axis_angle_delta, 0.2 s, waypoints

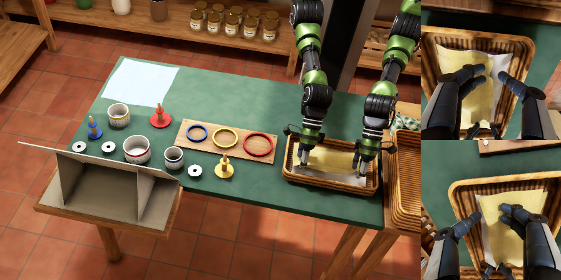R 715 -94 50, 5 0 -100, -100 -1 -5, 31, tips 0 -25 145, 12 24 146, -12 24 147. L 714 91 50, 5 0 -100, 100 0 5, 20, tips 0 21 145, 12 -18 146, -12 -15 145. Base. Camera 1646 -210 1187, -63 -14 -76, -23 97 1

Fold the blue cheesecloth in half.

right position: 0.4 0.0 0.1; gripper: 3.0; thumb: 0.0 0.1 0.0; index: 0.0 -0.1 0.0; middle: 0.0 -0.1 0.0
left position: 0.4 0.0 0.0; gripper: 3.1; thumb: 0.0 0.3 0.1; index: 0.0 -0.5 0.1; middle: 0.0 -0.8 0.1
base: 0.0 0.0 0.0
